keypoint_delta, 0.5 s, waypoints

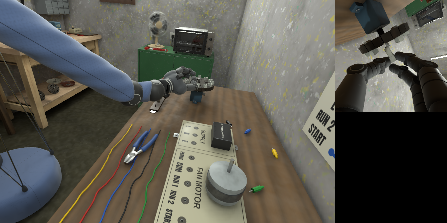R 134 264 811, 62 2 79, -67 -50 54, 0, tips 0 -11 176, 15 16 178, -15 5 176. Base. Camera 407, 4 49 87, 100 -8 0

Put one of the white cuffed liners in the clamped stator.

R501500501501500499501500499t500505498i500491496m500500500 B500500500
